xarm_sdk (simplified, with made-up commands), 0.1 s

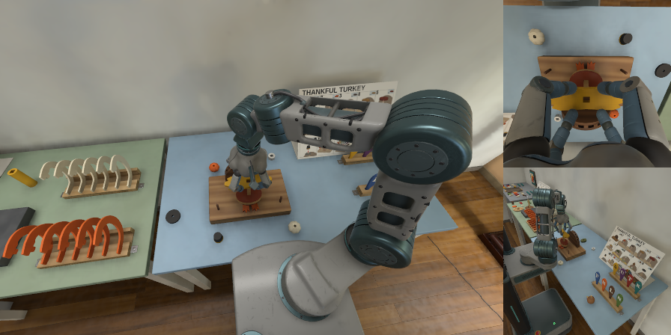R 363 119 192, 4 2 -100, 70 72 4, 57, tips 0 -38 156, 38 0 157, 0 38 157, -38 0 157. Base. Head -7 54. Camera 12 154 742, 58 -8 -81, -13 -99 0
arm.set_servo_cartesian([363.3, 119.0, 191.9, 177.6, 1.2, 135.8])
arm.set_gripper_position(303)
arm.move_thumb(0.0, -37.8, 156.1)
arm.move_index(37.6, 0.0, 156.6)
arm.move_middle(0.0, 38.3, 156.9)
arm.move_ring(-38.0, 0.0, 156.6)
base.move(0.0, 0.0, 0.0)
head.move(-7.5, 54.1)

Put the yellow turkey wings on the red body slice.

arm.set_servo_cartesian([362.7, 118.1, 189.8, 177.6, 1.2, 135.5])
arm.set_gripper_position(226)
arm.move_thumb(0.0, -21.8, 150.1)
arm.move_index(10.6, 0.0, 145.5)
arm.move_middle(0.0, 9.4, 144.9)
arm.move_ring(-10.0, 0.0, 144.6)
